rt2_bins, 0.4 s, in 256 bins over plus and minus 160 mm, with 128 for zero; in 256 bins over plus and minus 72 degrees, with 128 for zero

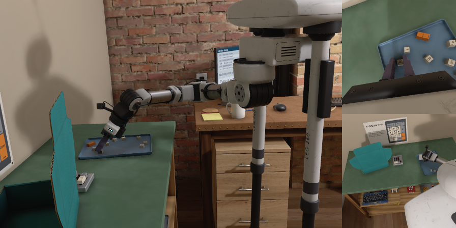R 742 -251 28, 56 -23 -80, -38 -92 -1, 22. Base. Camera 832 965 475, -29 -92 -27, -95 31 -5

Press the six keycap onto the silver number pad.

0 128 128 132 128 128 128 255 128 128 128
